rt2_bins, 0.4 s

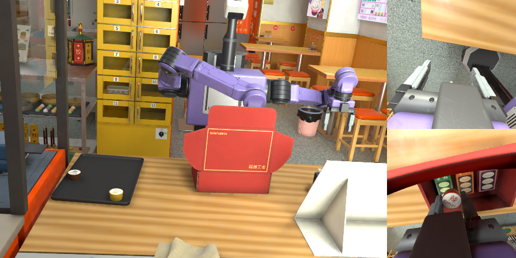R 489 39 121, -1 -1 -100, 5 -100 1, 42. L 247 461 164, 0 1 -100, 0 -100 -1, 94. Base. Camera 1809 -248 650, -94 7 -32, 4 100 8

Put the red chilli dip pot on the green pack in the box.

0 128 128 128 128 128 128 156 128 128 128 128 128 128 1 128 128 128
